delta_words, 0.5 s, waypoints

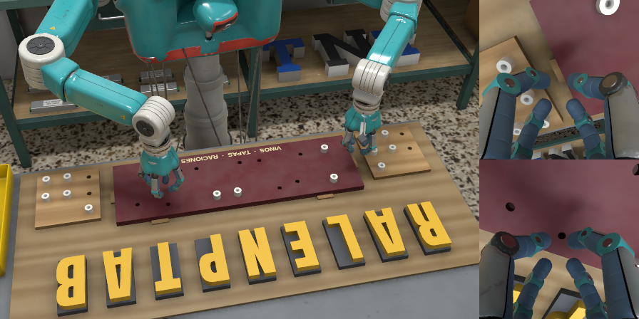R -176 1033 894, -1 100 0, 98 1 -20, 25, tips 0 -20 123, 19 0 123, 0 19 123, -19 0 123. L 292 1031 1026, 0 100 0, -83 1 -55, 26, tips 0 20 123, 20 0 123, 0 -20 123, -19 0 123. Base. Camera 1115, 0 73 69, 100 0 0

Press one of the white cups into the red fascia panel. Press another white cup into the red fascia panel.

R left 176 down 1 near 21 tipaway 1 open 1i500500500m500500500r500500500 L right 92 down 2 away 96 tipaway 0 open 1t500500500i499500500m500500500r500500500 B500500500
